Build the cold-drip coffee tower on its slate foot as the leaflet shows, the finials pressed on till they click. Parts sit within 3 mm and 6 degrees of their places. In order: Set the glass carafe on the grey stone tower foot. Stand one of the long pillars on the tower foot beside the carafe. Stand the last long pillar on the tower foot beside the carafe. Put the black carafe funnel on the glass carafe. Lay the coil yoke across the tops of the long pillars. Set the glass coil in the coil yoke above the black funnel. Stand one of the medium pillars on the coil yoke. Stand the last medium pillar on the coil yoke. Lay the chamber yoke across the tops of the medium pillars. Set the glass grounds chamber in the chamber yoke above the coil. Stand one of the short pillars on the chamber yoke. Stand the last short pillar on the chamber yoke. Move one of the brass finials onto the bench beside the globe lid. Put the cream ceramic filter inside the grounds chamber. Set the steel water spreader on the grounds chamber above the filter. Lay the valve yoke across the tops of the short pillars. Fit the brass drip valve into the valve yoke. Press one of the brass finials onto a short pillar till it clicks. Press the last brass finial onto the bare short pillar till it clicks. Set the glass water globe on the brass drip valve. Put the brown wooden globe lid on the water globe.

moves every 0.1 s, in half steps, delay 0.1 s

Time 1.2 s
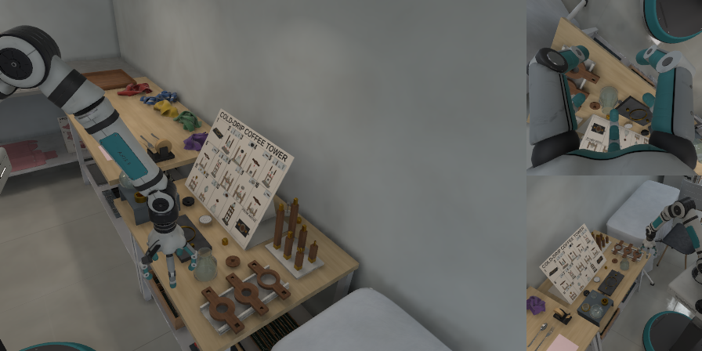C532 R444698435500600500466500594105t500434647i556482647m534547647r466547647l444482647e387549425

R541540591t500509500i489504500m493491500r507491500l511504500
R541540591t500509500i495502500m497496500r503496500l505502500
R541538591t500509500i495502500m497495500r503495500l505502500
R541538591501498497500t500509500i496501500l504501500
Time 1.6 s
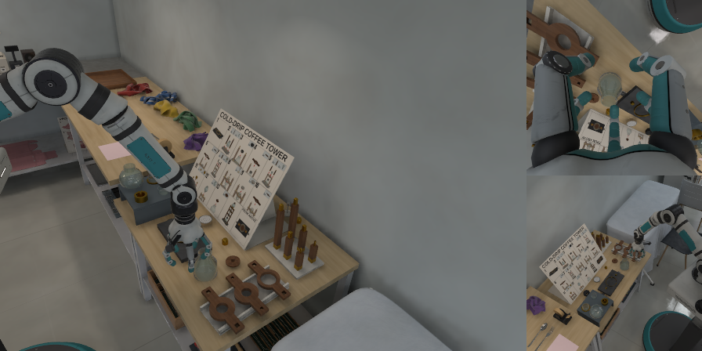C532 R453707455499600500465500594085t500445647i546485647m528539647r472539647l454485647e393562436

R539538586t500501499i498501499m499498499r501498499l502501499
R535536578500498500500t500510498i484505496m490487496r510487496l516505496
R526532556t500502500i499500500m500499500r500499500l501500500
R512528528t500505500
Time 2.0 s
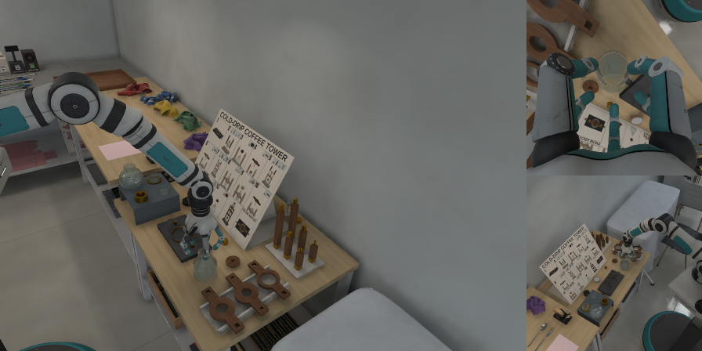C532 R461715473499600499463500593068t500453646i538488645m523532645r477532645l462488645e395577446

R503518507
hold
Ri501500500l499500500
Rm500501500r500501500
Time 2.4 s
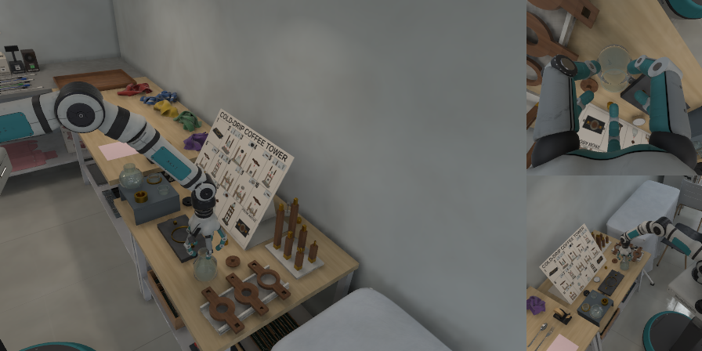C532 R462719476499600499463500593072t500455646i542486647m526535647r474535647l458486647e396583448

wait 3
R498496494
hold
hold
Ri499500500m499499500r501499500l501500500
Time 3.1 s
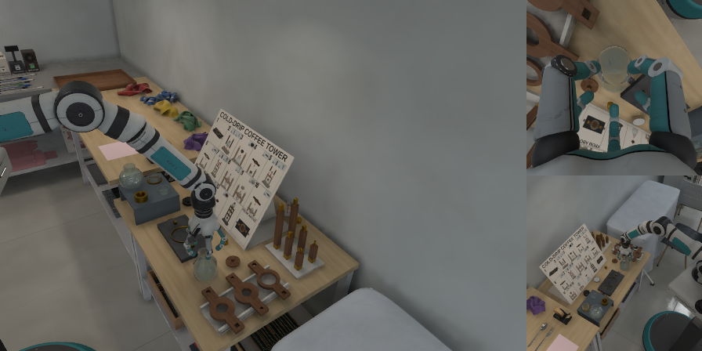C532 R462718475500600500463500593073t500455646i542486647m526536647r474536647l458486647e396583448

R497504499t500503500i496501500m497496500r503496500l504501500
R497514497t500504500i495502500l505502500
R497528497502500499500t500504500i495502500m497496500r503496500l505502500
R498534496t500504500i495502500m497496500r503496500l505502500
R499528498t500504500i495502500m497496500r503496500l505502500
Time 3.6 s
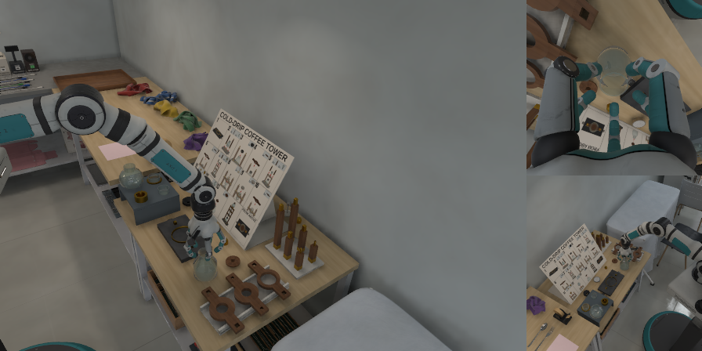C532 R461722475499600500463500593065t500459646i538488647m523532647r477532647l462488647e396585448

R499520498t500504500i495501500m497496500r503496500l505501500
R499508498t500504500i495501500m497496500r503496500l505501500
Rt500504500i495501500m497496500r503496500l505501500
Rt500504501i495502500m497496500r503495500l505502500
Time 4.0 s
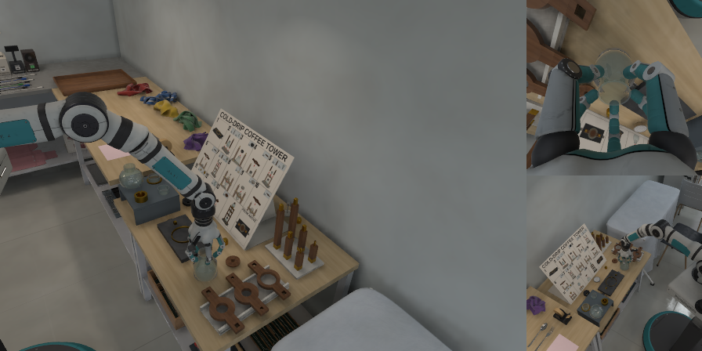C532 R462727475500600500463500593054t500463646i532489647m520528647r480528647l468489647e397590448

Rt500504501i495502500m497495500r503495500l505502500
Rt500505501i499500500m497495500r501499500l501500500
Rt500506499m500500499r500500499
Rt500502499i497501499m498498499r502497499l503501499
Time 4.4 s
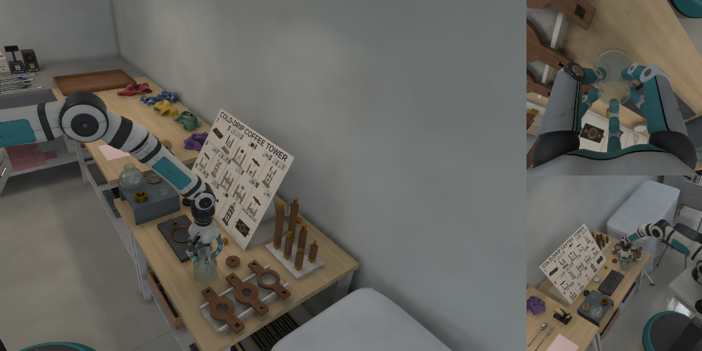C532 R461727475500600500463500593046t500468647i530490648m518524648r481525648l470490648e397589448

Rt500507496i488504495m493491495r508489495l512505495
Rt500513494i480507491m487483491r513482491l520507491
R499496498t500517492i475508487m484478487r516478487l525509487
R499486498
R498474501m486480488
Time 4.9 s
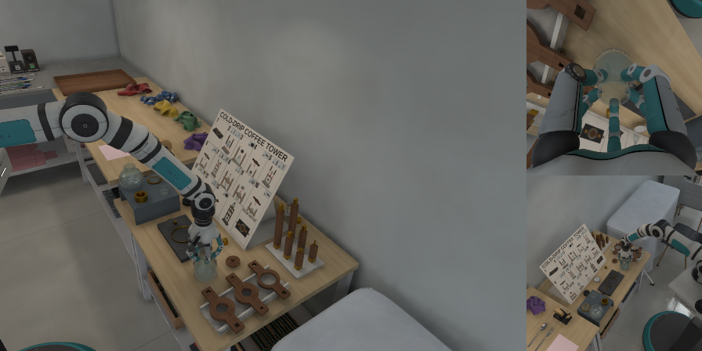C532 R461727475500600500463500593043t500470646i528491647m517523647r483524647l472490647e397590448

R493452509
R485438521
R469446546
R454464570500498500500
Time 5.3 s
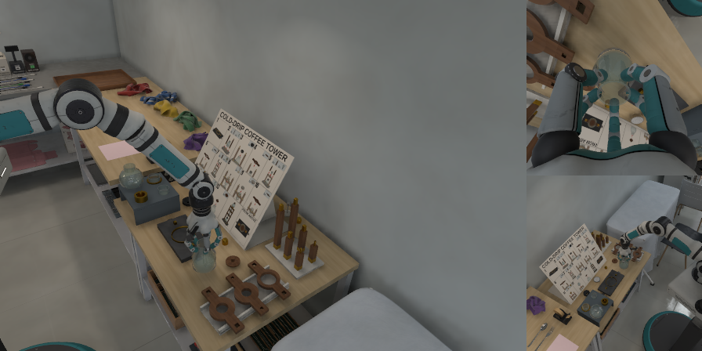C532 R459717479500600500463500593043t500470646i528491647m517523647r483524647l472490647e395582449

R446478584
R446484584500498500500
R446486584500496500500
R446486584
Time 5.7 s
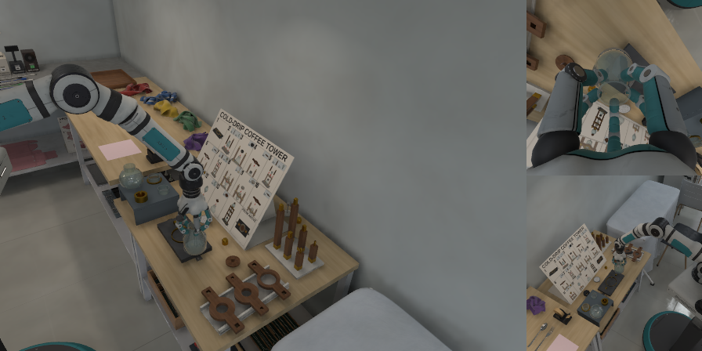C532 R448713497500600500462500592043t500470646i528491647m517523647r483524647l472490647e389576458

R445488584501498502500
R447490581501498502500
R455506569
R465524552502498499500
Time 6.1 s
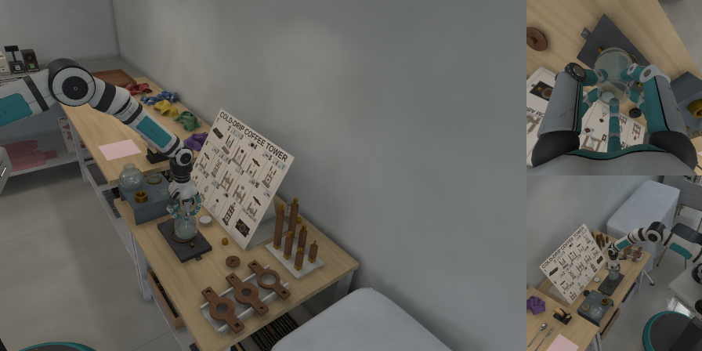C532 R437711515500600500460500592043t500470646i528491647m517523647r483524647l472490647e382576468

R479530526
R492522508r514479488l523510488
R500510500
R499502498
